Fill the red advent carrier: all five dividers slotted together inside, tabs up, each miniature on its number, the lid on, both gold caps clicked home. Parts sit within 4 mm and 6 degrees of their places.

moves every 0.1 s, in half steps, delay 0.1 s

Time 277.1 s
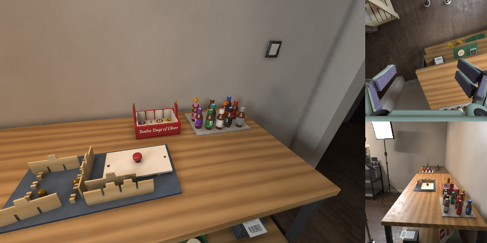C530 R608548298500600500400500502120e647521224

hold
B503500501
B510499505
B521498510
B532498514
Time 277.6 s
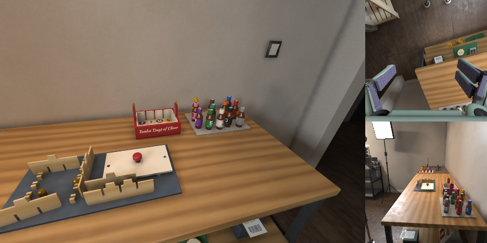C530 R607548300500600500400500501120e647521226

B543497518
B550497522
B558497526
B563497529
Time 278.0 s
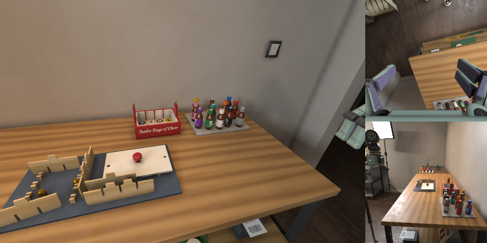C530 R599548321500600500400500496120e644521246

B566496530
B567496530
B569496531
B568497531
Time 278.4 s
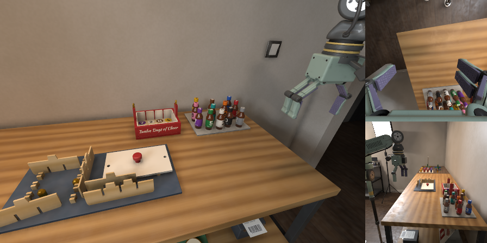C530 R585548352500600500401500487120e636521280

B564497529
B560497527
B552497523
B544497520
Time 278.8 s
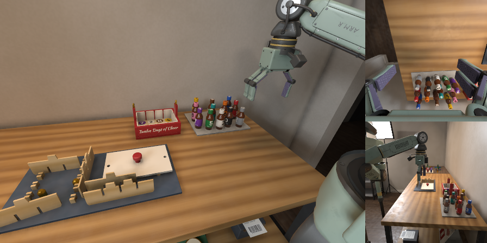C530 R568548380500600500402500478120e625521314

B535497516
B526498512
B516499507
hold
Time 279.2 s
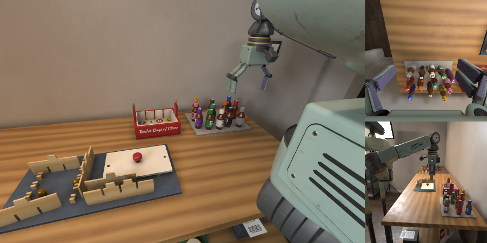C530 R559548394500600500403500474120e618521332

hold
hold
hold
hold
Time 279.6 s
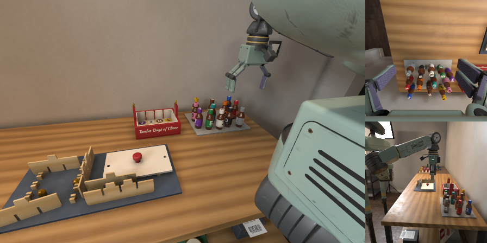C530 R559548394500600500403500474120e617521334

hold
hold
E496504
E480523
E457550
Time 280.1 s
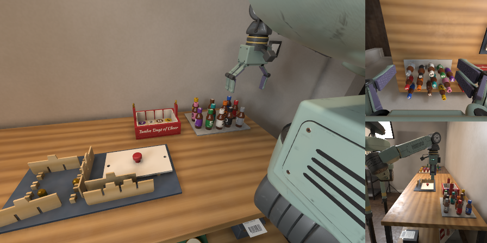C530 R558548394500600500403500474120e617521334

E440571
E440571
E458550
hold
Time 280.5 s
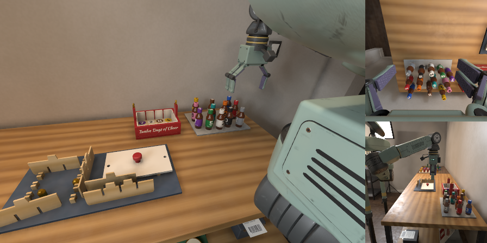C530 R558548394500600500403500474120e617521334

hold
hold
hold
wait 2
R468508486500500500460
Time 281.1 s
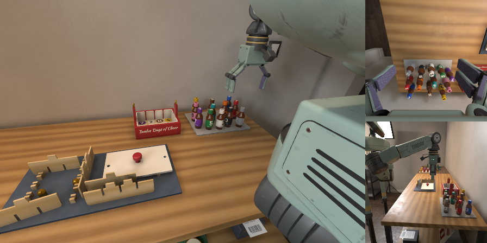C530 R558548394500600500403500474120e617521334

R434516472500500500460
R413520465500500500460
R408522462500500500460
R403524458500500500460e465482530
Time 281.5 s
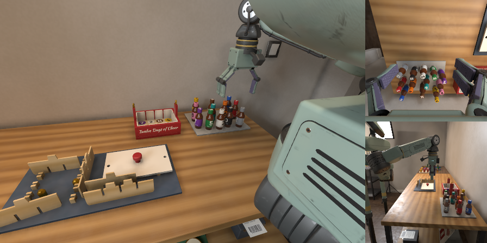C530 R547551389500600500403500474109e614520337

R402524460499500502460e461480532
R403522461499500502460e458482534
R404522459499498502460e451482537
R403524461499498502460e446502551
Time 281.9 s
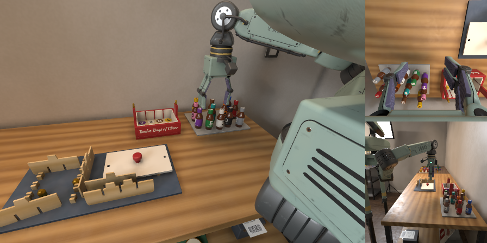C530 R527556381501600500403501474073e606516344

R402524460499500502460e440516561
R403524461500500500467
R406524460502500501500e429510551
R404522459e422520554
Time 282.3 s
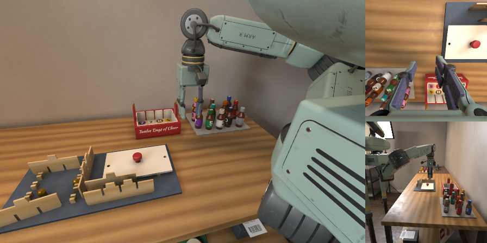C530 R506561372501600500404501473037e593516355

R402524460
R403524461
R404522459e405520540
R403522458499498502500e401528539
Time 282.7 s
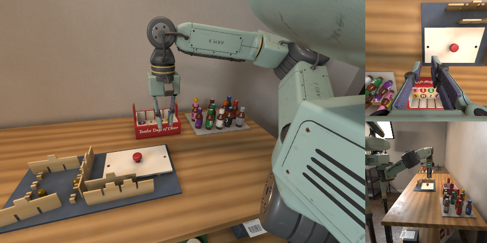C530 R486566364501600500404501474022e575517364

R403524461
R403524461
R406522460
R406522460
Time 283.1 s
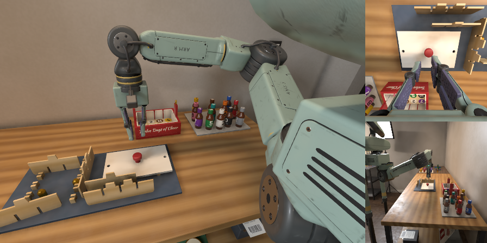C530 R465571355501600500404501473022e553520370

R402524460
R402524460
R405522462
R422518469
